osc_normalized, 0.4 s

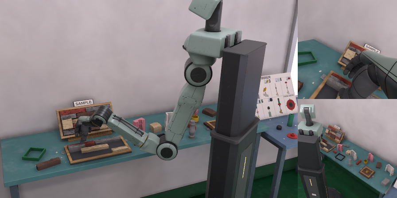R 623 200 904, 29 10 -95, 87 -45 21, 39, tips 20 27 149, 31 85 150, 8 86 149, -14 48 79. Base. Camera -587 1273 1802, 54 -74 -39, -80 -59 2

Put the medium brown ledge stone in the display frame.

[0.251, 0.518, 0.073, 0.021, -0.039, 0.155, 0.32, 0.000, 0.000, 0.000, 0.000, 0.000, 0.000, 0.000, 0.000, 0.000, 0.000, 0.000, 0.000, 0.000, 0.000, 0.000]
